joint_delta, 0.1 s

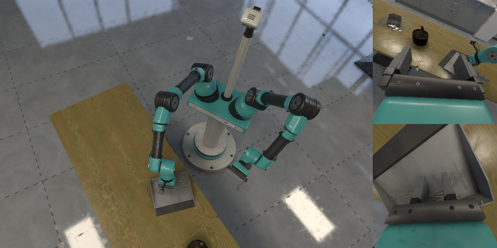R joints -6 65 70 154 -26 -1, 794 -19 46, 38 17 -91, 41 -91 0, 30. L joints 19 25 123 147 48 0, 630 290 280, 97 -17 -19, -16 -99 5, 94. Camera 1162 210 1583, -47 -20 -86, -49 87 7

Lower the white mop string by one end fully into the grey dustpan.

R499496501502497499500
